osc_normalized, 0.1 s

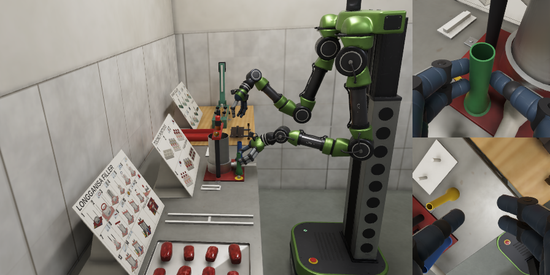R 561 -190 997, 23 5 -97, -62 -76 -19, 32, tips 0 -25 146, 12 24 147, -12 24 146. L 540 171 883, 74 43 -51, 50 -87 -1, 17, tips 0 16 145, 12 -18 146, -12 -18 146. Base. Camera 499 1653 1567, 12 -93 -36, -99 -11 -5

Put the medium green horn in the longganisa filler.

[0.000, 0.001, 0.036, 0.000, 0.000, 0.000, 0.49, 0.000, 0.000, 0.000, 0.000, 0.000, 0.000, 0.000, 0.000, 0.000, -0.063, -0.039, 0.039, 0.000, 0.000, 0.000, 0.66, 0.000, 0.011, 0.000, 0.000, -0.009, 0.000, 0.000, -0.015, 0.000, 0.000, 0.000, 0.000]
